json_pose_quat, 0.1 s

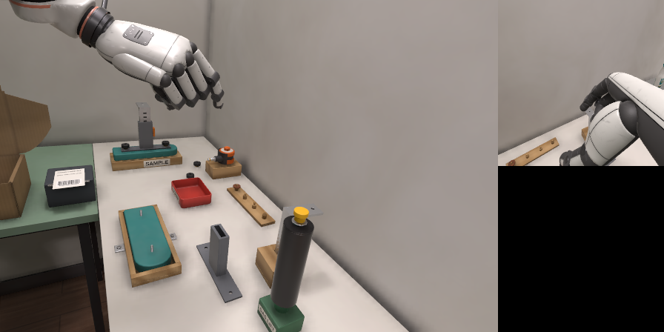R 604 -13 365, 60 9 -79, 40 -90 20, 64, tips 22 5 177, 22 118 178, 9 62 106, -14 57 94, -30 56 85. Base. Camera 252 -506 494, 68 62 -40, 70 -71 10
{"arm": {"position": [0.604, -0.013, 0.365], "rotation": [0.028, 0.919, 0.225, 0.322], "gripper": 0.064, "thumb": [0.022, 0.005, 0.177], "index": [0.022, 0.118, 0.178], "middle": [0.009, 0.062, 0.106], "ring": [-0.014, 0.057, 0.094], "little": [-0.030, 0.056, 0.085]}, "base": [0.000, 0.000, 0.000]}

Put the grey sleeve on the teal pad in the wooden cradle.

{"arm": {"position": [0.606, -0.019, 0.332], "rotation": [0.077, 0.926, 0.284, 0.236], "gripper": 0.050, "thumb": [0.022, 0.016, 0.177], "index": [0.022, 0.107, 0.178], "middle": [0.009, 0.063, 0.106]}}
